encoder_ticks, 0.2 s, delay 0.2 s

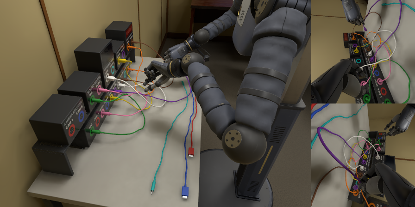R joints -6 55 -43 129 -15 -39 -4, 409 -193 124, 70 -28 -66, 37 93 0, 0, tips 16 39 126, 18 54 126, 7 45 63, -10 43 56, -22 42 51. L joints 13 46 -53 136 -5 -58 -12, 435 123 194, 71 26 -65, -35 94 -1, 15, tips 15 -26 124, 15 -68 125, 6 -43 74, -10 -41 66, -22 -39 60. Torso joints 800. Base. Camera 266 829 673, 15 -78 -61, -98 -18 0
1979,2669,1559,3521,1873,1600,2004,0,16,39,126,18,54,126,7,45,63,-10,43,56,-22,42,51,2195,2572,1448,3591,1996,1389,1916,15,15,-26,124,15,-68,125,6,-43,74,-10,-41,66,-22,-39,60,800,0,0,2048

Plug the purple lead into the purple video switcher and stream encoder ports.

1868,2508,1560,3481,1667,1516,2047,0,17,58,119,19,35,119,7,45,63,-10,43,55,-21,41,52,2195,2573,1448,3591,1995,1389,1916,15,15,-25,124,15,-67,125,6,-44,74,-10,-41,65,-21,-39,60,800,0,0,2048
